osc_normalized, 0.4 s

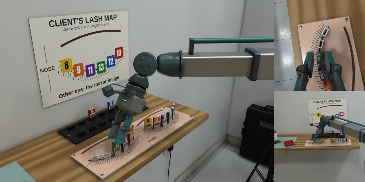R 692 627 62, 6 49 -87, 99 -13 0, 22. Camera 215 1049 461, 63 -68 -37, -73 -68 -1

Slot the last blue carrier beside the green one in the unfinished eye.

[0.304, -0.236, 0.274, 0.000, 0.000, 0.000, 0.54]
